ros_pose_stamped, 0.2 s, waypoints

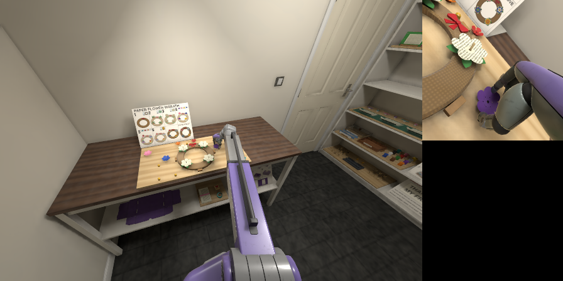R 774 -215 34, 0 0 -100, 98 18 0, 22, tips 15 17 122, 15 73 123, 7 35 84, -8 31 76, -18 31 68. Base. Camera 36 137 735, 72 -30 -62, -38 -92 0
pose: {position: {x: 0.7736, y: -0.2151, z: 0.0342}, orientation: {x: 0.639, y: 0.769, z: 0.000, w: 0.001}}
gripper: {position: 0.0221}
thumb: {thumb_x: 0.0155, thumb_y: 0.0172, thumb_z: 0.1220}
index: {index_x: 0.0152, index_y: 0.0733, index_z: 0.1229}
middle: {middle_x: 0.0068, middle_y: 0.0352, middle_z: 0.0841}
ring: {ring_x: -0.0083, ring_y: 0.0307, ring_z: 0.0755}
little: {little_x: -0.0178, little_y: 0.0314, little_z: 0.0682}
base: {forward: 0.0000, left: 0.0000, turn_left: 0.000}

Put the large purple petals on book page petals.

pose: {position: {x: 0.7732, y: -0.2137, z: 0.0476}, orientation: {x: 0.644, y: 0.765, z: 0.000, w: -0.002}}
gripper: {position: 0.0201}
thumb: {thumb_x: 0.0154, thumb_y: 0.0190, thumb_z: 0.1217}
index: {index_x: 0.0153, index_y: 0.0714, index_z: 0.1228}
middle: {middle_x: 0.0067, middle_y: 0.0356, middle_z: 0.0845}
ring: {ring_x: -0.0084, ring_y: 0.0308, ring_z: 0.0743}
little: {little_x: -0.0173, little_y: 0.0320, little_z: 0.0690}
base: {forward: -0.0002, left: -0.0006, turn_left: 0.000}
